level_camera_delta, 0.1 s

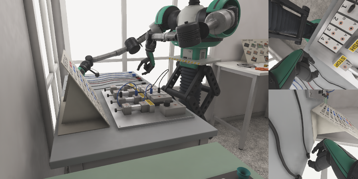R -399 338 1079, -72 65 -26, 33 -2 -94, 14, tips 15 26 124, 15 67 126, 6 44 75, -10 40 66, -21 39 60. L 45 249 1132, -70 71 12, -72 -69 -11, 15, tips 15 -26 124, 15 -67 125, 7 -43 74, -10 -40 66, -21 -39 59. Base. Camera 365, 0 31 95, 100 0 0

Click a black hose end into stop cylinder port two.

R500514500500499500501t500500500i500500500m500500500r500499499l501500499 L500500500500500500501t500501501i500500500m500500500r500500500l500500500 B500500500
